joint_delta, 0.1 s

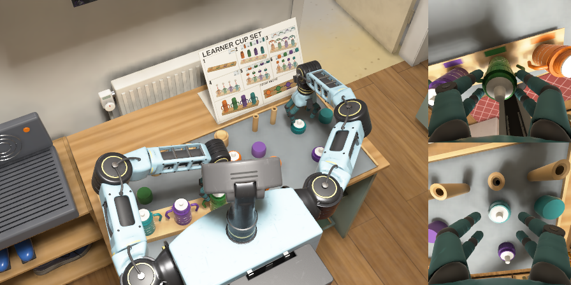R joints 94 59 -117 56 -74 71 -87, 521 -519 96, 0 0 -100, -17 -99 0, 60, tips 19 -38 131, 19 38 131, -19 38 131, -19 -38 131. L joints 100 0 -108 99 -82 71 -19, 341 -83 134, 0 -1 -100, -43 -91 1, 54, tips 18 35 131, 19 -35 131, -19 -35 131, -19 35 131. Torso joints 623. Base. Camera -318 223 1403, 54 -24 -81, -45 -89 -3

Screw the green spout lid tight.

R500500500500500500500501i500501500r500500500 L513495490500511488844501t500499500i500500500m500500500r500500500 B500500500
